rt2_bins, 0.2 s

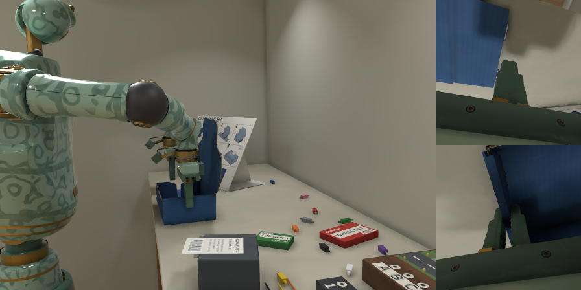R 473 -93 859, 0 1 -100, -4 100 1, 9. L 455 299 852, -1 1 -100, -4 100 1, 0. Base. Camera 363 -1134 1165, 19 97 -14, 98 -19 -3

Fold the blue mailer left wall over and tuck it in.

0 128 128 128 128 128 128 255 127 129 110 128 128 128 254 128 128 128
